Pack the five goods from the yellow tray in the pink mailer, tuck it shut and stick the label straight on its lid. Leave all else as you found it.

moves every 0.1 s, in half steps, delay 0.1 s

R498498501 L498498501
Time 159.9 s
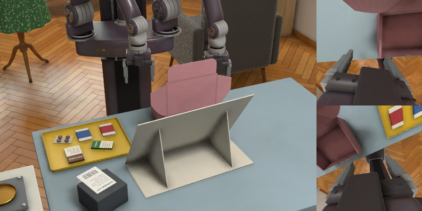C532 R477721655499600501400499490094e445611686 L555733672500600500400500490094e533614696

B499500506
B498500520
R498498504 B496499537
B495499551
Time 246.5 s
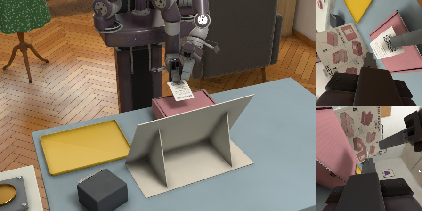C532 R515724655506500400500400500000e503656716 L522712640471579446537561570000e534614717

hold
hold
hold
R513504506
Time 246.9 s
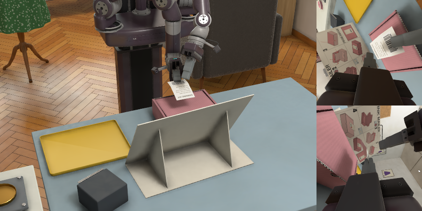C532 R515724655506500400500400500000e503656717 L523712640471579446537561570000e534614717

R530510515
R548518523
R562524527
R562526527
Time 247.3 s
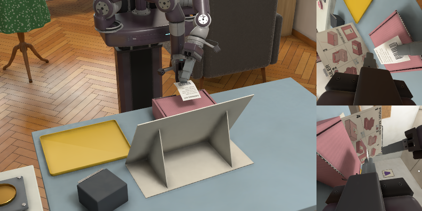C532 R525728659506500400500400500000e507662722 L523712640471579446537562570000e534614717

R558522524
R543518519
R529512514500500500500
R514504508
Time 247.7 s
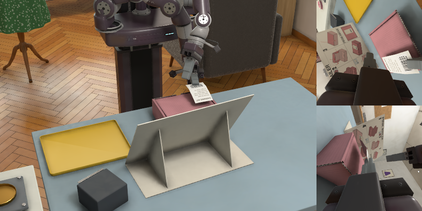C532 R536732663506499400500400501000e511668726 L523712640471579446537562570000e534614717

hold
hold
hold
R482498497
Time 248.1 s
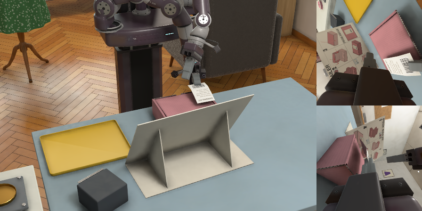C532 R536733663506500400500400500000e511668726 L523712640471579446537562569000e534614717

R464498490
R449498483502498499500
R434498478
R431498480
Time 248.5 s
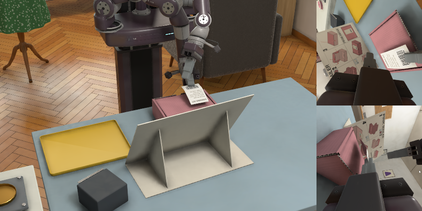C532 R526733660507501400500400499000e508666722 L523712640471579446537562569000e534614717

R434498482
R451498487498500501500
R467500491
R482498497
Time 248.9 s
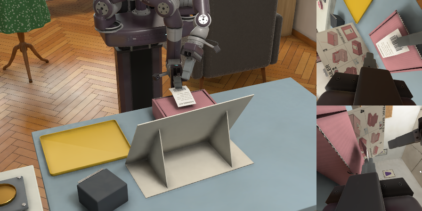C532 R515733657507500400500400500000e505665717 L523712640471579446537562569000e534614717

hold
R498498501
hold
R498500501 L498502501
R499510494499502498500 L496518498
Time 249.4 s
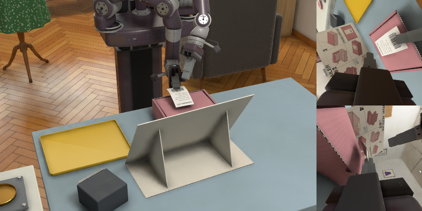C532 R515733656507500400501400500000e505665717 L523712640471579446537562569000e534614716

R499520487 L493540492500498500500
R499524491 L491566484500496500500
R499522498 L489580481500496500500
R497512502 L490578483499496498500
